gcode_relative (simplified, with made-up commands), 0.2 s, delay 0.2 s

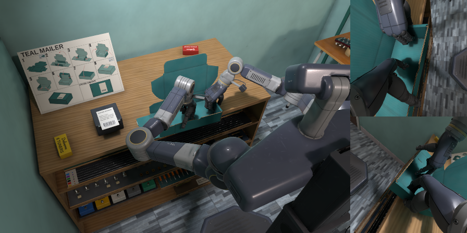R 513 -28 862, 1 -13 -99, -4 99 -13, 5, tips 16 35 123, 22 56 124, 6 55 123, -10 44 55, -22 42 51. L 486 131 869, -26 28 -92, -64 67 38, 96, tips 15 12 123, 23 -104 125, 6 -105 126, -10 -40 66, -22 -39 60. Base. Camera -250 533 1839, 60 -28 -75, -41 -91 1

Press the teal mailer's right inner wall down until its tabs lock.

T1 G91 G1 X-0.7 Y0.1 Z-0.9 A0.0 B0.0 C0.0 S0.0
T1 M100 (thumb) -0.8 -5.3 1.8
T1 M100 (index) 1.2 2.3 0.4
T1 M100 (middle) 0.3 2.8 1.4
T2 M100 (middle) -0.2 -1.0 -1.0
